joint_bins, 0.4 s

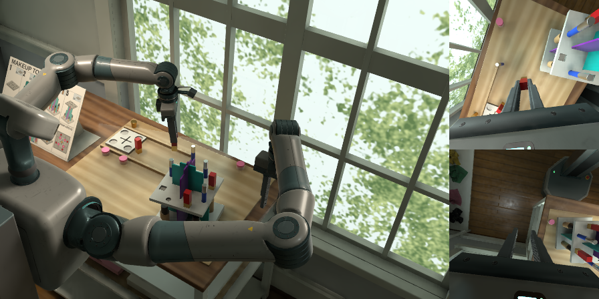R joints 128 70 -117 105 -73 101 33, 492 -482 278, -10 -1 -99, 0 100 -1, 36. L joints 100 13 -94 80 99 -85 7, 667 -14 217, 5 -8 -100, -87 -50 0, 19. Torso joints 645. Base. Camera -517 -853 1372, 68 36 -64, 50 -86 5

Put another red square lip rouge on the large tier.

128 128 128 128 128 128 128 71 135 103 140 131 135 118 110 25 128 128 128 128
